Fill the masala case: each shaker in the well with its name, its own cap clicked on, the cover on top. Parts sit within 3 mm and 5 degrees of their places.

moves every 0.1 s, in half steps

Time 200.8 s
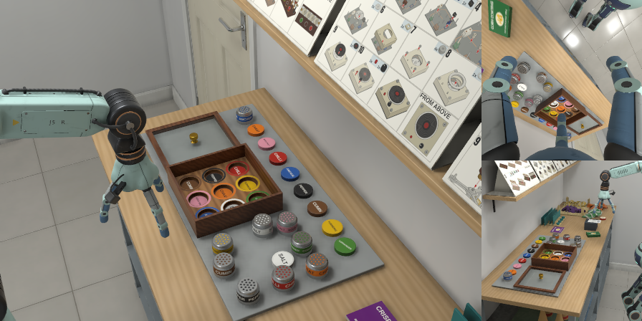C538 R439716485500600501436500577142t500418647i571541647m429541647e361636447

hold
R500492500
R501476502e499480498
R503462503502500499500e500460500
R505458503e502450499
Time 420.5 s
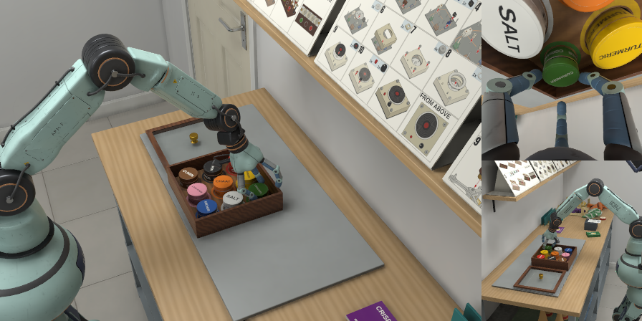C538 R503776570541591495562476575068t500457646i530522649m461522646e419660546

Rt500496500i512504498m499501500
Rt500500501i508501498
Ri503499498
Rt500501500i500498499
hold
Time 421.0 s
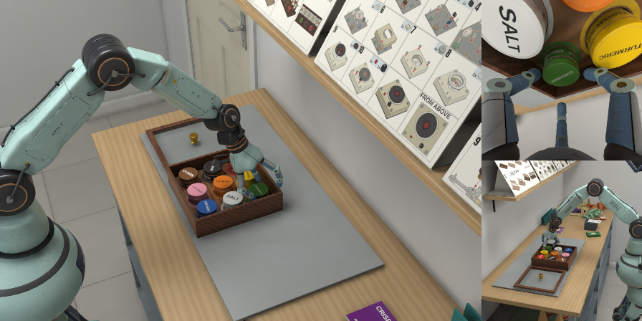C538 R503776570541591495562476575076t500455646i540524647m460523647e419660546

R499490498i499499500
R499476496
R499476480
R496488456
R495502449
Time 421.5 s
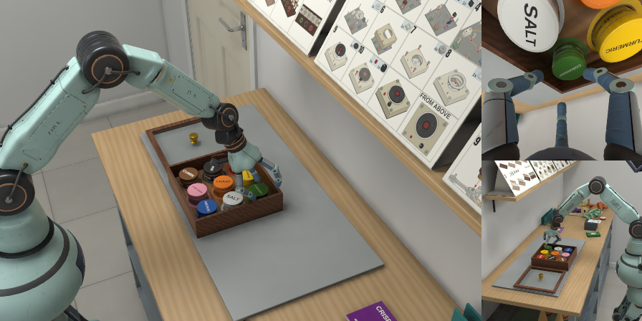C538 R502773566541591495562476574072t500460645i540523647m460523647e417657544

R500506455t500494501
R501516470t500490502
R499522487t500488503
R502516499t500496501
R502518499t500501500
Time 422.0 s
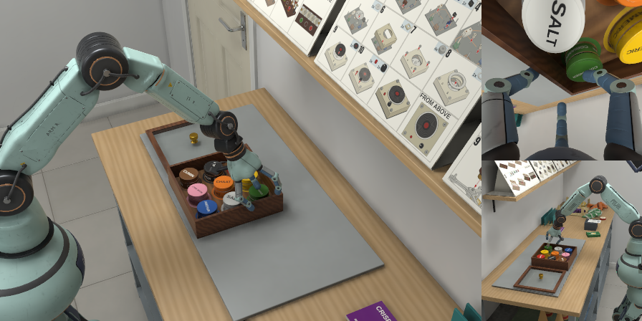C538 R502774560541591496562476575076t500452647i537524646m460523647e417657541

R503520497i503499501
Ri504498502
Ri505497503
Ri506497503
Rt500501500i507497503
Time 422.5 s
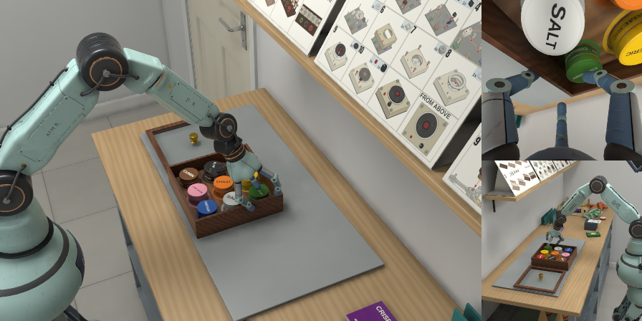C538 R502775560541591497562475574075t500453647i536525645m460523647e418657541

R504502499i508497503
R503482500i509496503
R503474503i509496503
R500480503i503499501
Ri497501499
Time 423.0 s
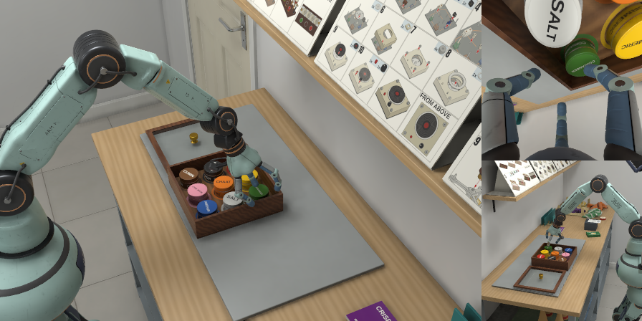C538 R502771560541591495562476575078t500454647i545521648m460523647e416655540

Ri495502498
hold
R492490515500498503500t500512500i491496499m510494500
R474472544498494504500i489494500
R459470568497490508500t500513500i489494500m510494500
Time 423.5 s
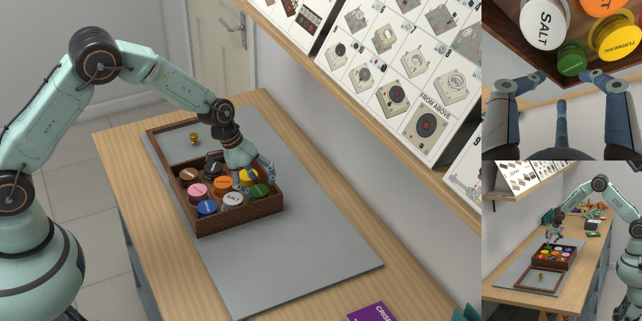C538 R500768564539592495561478576061t500463647i534519647m466519647e413653542

R449484579496486511500t500506500i489494500m510494500
R449496584496484511500t500506500i495498500m504497500
R447502586495484512500t500504500i495498500m505497500
R446504584495482515500t500504499i496498499m504498499
R447504586498480515500t500510496i488492495m513493495
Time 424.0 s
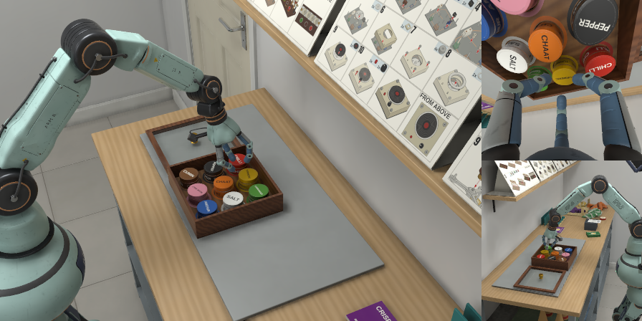C538 R483767589528596496549489586037t500473646i523514646m477513646e408653551

R447504586499478517500t500501500i500499500m501500500
R447504586499478517500t500498501
R449504587498478515500
R449504587498478515500m498501501
R449504584500480516500
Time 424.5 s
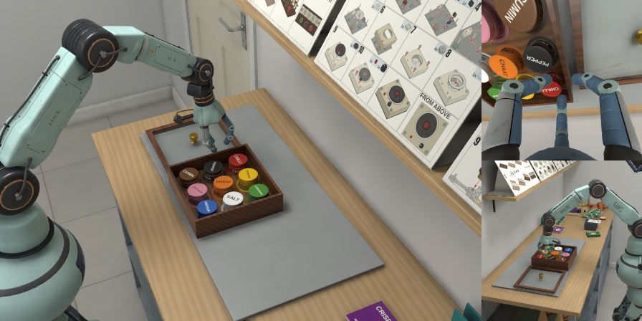C538 R469768613515599499532497595037t500474646i523513646m477514647e406658562

R447502586502480514500
R447502586502480514500
R447504586501482513500
R449506584502484511500
R452510579502486509500
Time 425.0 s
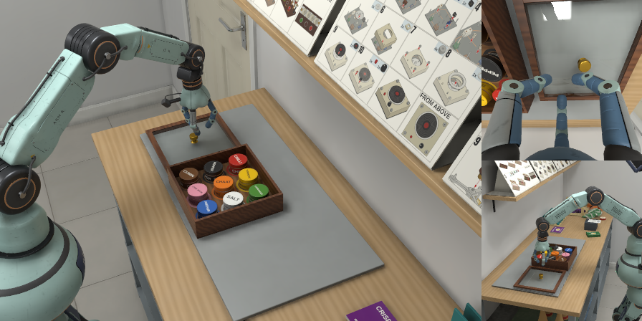C538 R454769637503600501516499599037t500474646i524513646m477514647e403666574

R460516564501490507500
R474522544501494504500
R487520525
R495508510501498502500
R498502501
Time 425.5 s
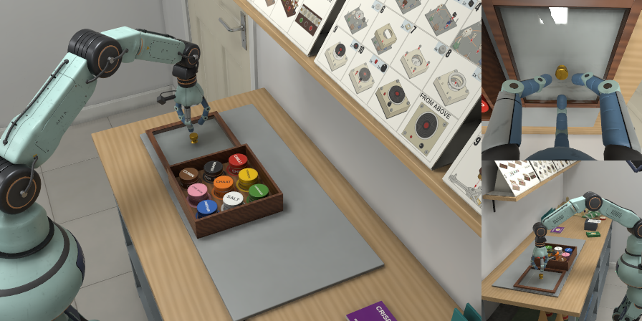C538 R449773645500600501511499599037t500474646i524513646m477514647e402673580

hold
hold
hold
R499516498
R496534498
R497546500500502500500
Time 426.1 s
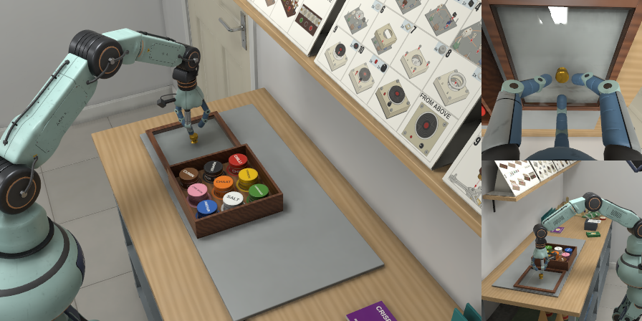C538 R448776645500600501511499599037t500474646i524513646m477514647e403674581

R497548500503502500500
R499540498
R500528500
R500518500
R500510500
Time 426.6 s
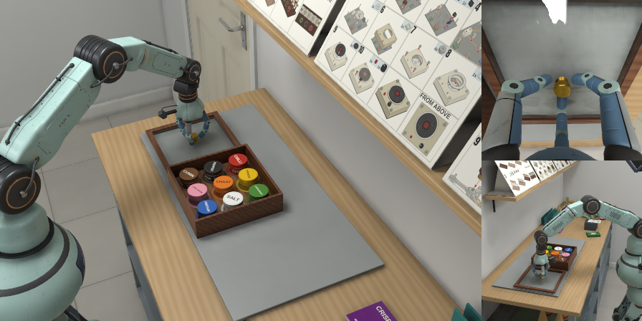C538 R448786645500600502512498599037t500474646i524513646m477514647e404678583

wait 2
R500500500
hold
Rt500505500i496498500m504497500
R500502500
Rt500505500i496498500m505497500
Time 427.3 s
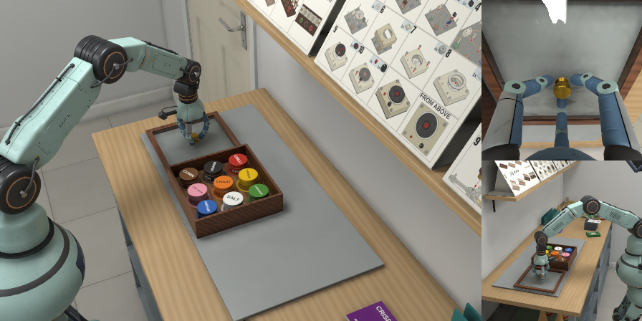C538 R448786645500600502512498599031t500477647i521512646m479512647e404678583

R500502500t500505500i496498500m505498500
Rt500505500i496498500m501500500
Rt500505500i496498500
Rt500500499i496498500
Rt500504498i495497498m507496497
Rt500512494i486492492m517490491
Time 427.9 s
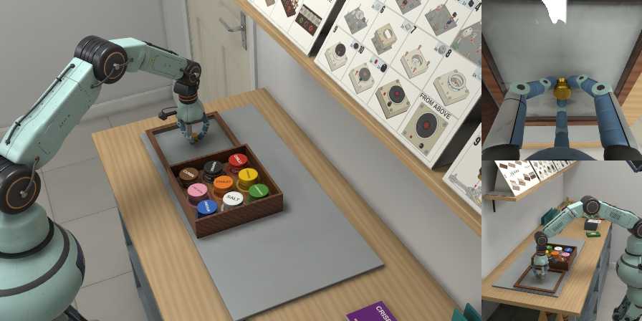C538 R448787645500600502512498599023t500482646i516509647m481511647e404678583

Rt500516493i482490489m521488489
hold
Ri484491491
Rt500512494i484491490
Ri483491490m517489490
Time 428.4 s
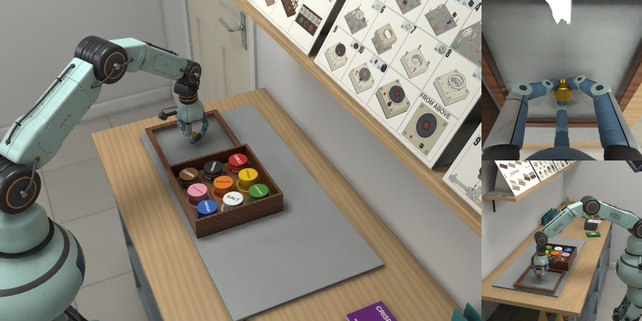C538 R448787645500600502512498599014t500487645i513507645m486509645e404679583

hold
Rt500513493i482490489m518489489
hold
Ri482490488
Rt500514492i481490488m519488488
R500496500i481489487m520488488
Rt500515492i480489487m520488487
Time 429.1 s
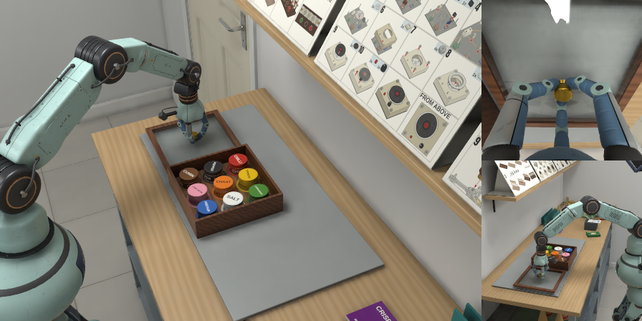C538 R448787645500600502512498599013t500487645i513507645m486508645e404678583

hold
Ri479488486m521487487
Rt500516491m521487486
Ri478488485m522487486
R499484498
R499462498
R500436500
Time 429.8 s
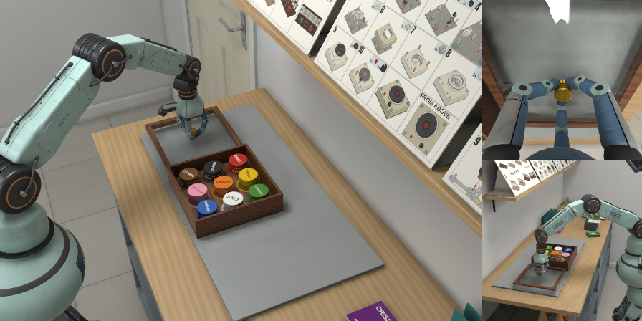C538 R448783645500600502512498599013t500487645i513507645m486508645e404676582

R500416497
R508414479
R519430449
R531454423
R537478409
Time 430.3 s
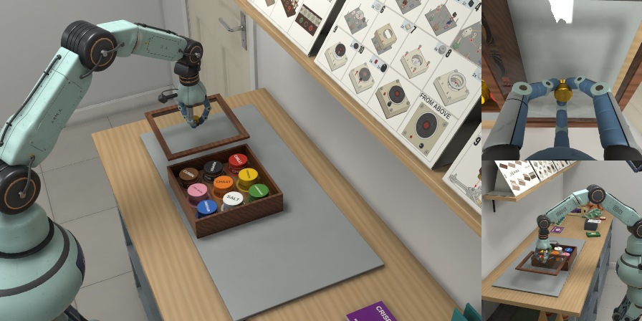C538 R453764633500600503512497599013t500487645i513507645m486508645e402663573

R539492405
R538498406
R538498406
R538498403
R539498405
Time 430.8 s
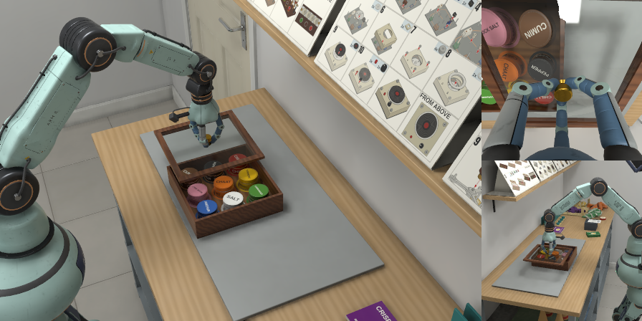C538 R464764606500600503512497599013t500487645i513507645m486508645e406655559

R539500405
R537500409
R534500412
R531504426
R522510446
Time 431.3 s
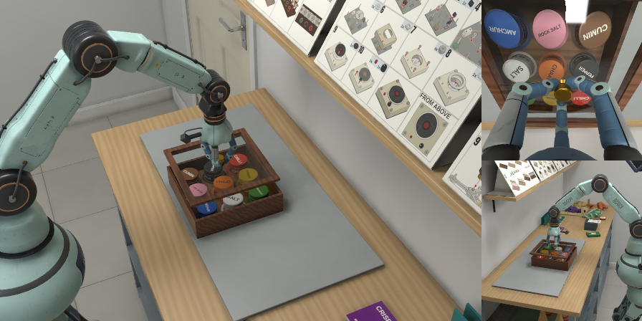C538 R473765584500600503512497599013t500487645i513507645m486508645e410653548

R512510468
hold
R500498497
hold
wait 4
R500500500
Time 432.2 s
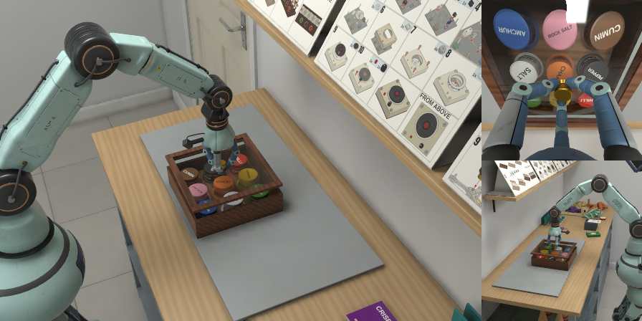C538 R474767581500600502512498599013t500487645i513507645m486508645e411653546

Ri478487484
hold
hold
R500510494499500498500
R501522492
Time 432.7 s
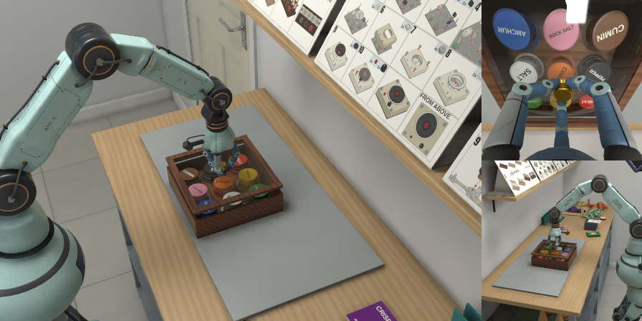C538 R474768580501600502512498599013t500487645i513507645m486508645e411653547

R500522494497500500500
R500514497
R500508500
R499506498
R499506498
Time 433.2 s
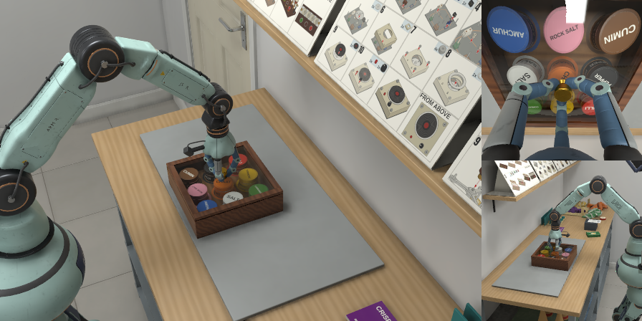C538 R474773579501600501512499599013t500487645i513507645m486508645e413655547

R500506500
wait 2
Rt500508496i488493493m511493494
Rt500499500i499500500m501500500
R500500500t500498500i502501500m498501500
R500498500t500496500i504502500m496502500
Rt500488501i510506501m490506501
R500496500t500472501i523514501m477514501
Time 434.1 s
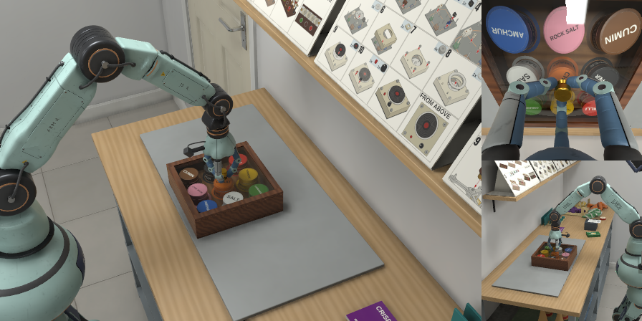C538 R475773579501600501512499599019t500483645i516508645m483509645e413656547

Rt500477501i523514500m476514500
R500496500t500487500i513508500m488507500
R500494500i503502500m498501500
R500490500t500500501
R500474500i499499501
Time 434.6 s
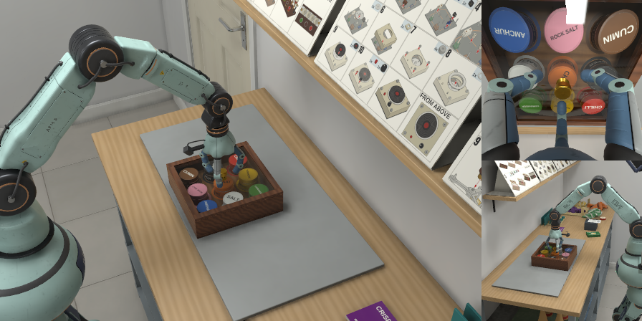C538 R474771579501600501512499599067t500459646i536521646m463521646e413655547

R500456500
R497438500
R495424497
R475426487
R451438474
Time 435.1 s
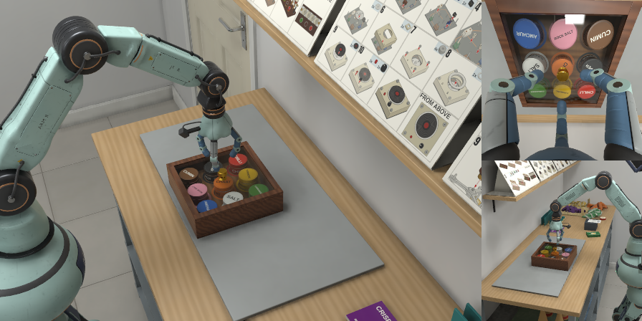C538 R472754578501600501512499599066t500459647i536520647m464521646e405647543

R432462464
R419480459
R419494459
R423498461
R440500468
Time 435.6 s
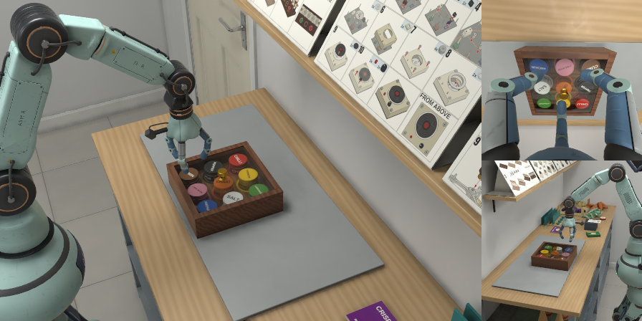C538 R452749568501600501512499599066t500459647i536520647m464521646e388635534

R455500476
R475502487
hold
hold
hold
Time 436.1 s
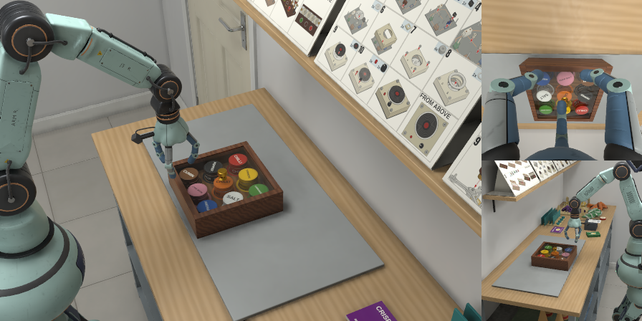C538 R446749565501600501512499599066t500459647i536520647m464521646e383633532

hold
hold
hold
hold
hold
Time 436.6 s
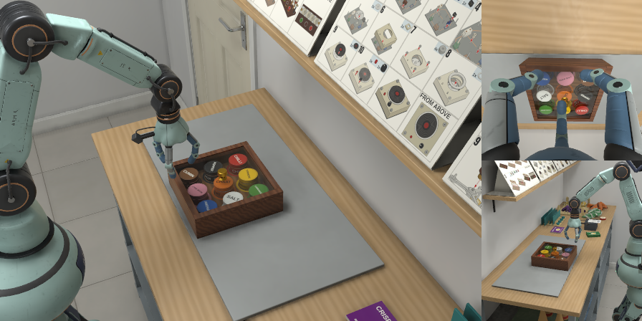C538 R446749565501600501512499599066t500459647i536520647m464521646e383633532

hold
hold
hold
hold
hold
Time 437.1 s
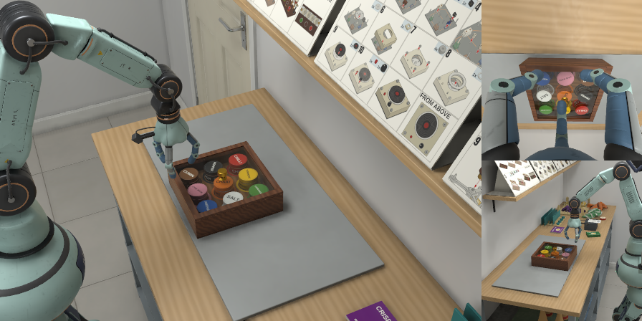C538 R446749565501600501512499599066t500459647i536520647m464521646e383633532

done
